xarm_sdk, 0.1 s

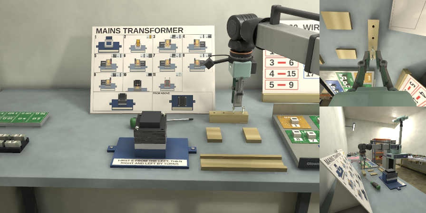R 391 -717 74, 0 0 -100, 7 -100 0, 16. Base. Camera 566 285 505, 6 -91 -41, -100 -6 -2
arm.set_servo_cartesian([390.8, -717.4, 73.7, 179.8, -0.2, 3.8])
arm.set_gripper_position(141)
base.move(0.0, 0.0, 0.0)

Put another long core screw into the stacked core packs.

arm.set_servo_cartesian([387.9, -719.0, 72.5, 180.0, -0.2, 6.0])
base.move(0.1, 0.0, 0.0)
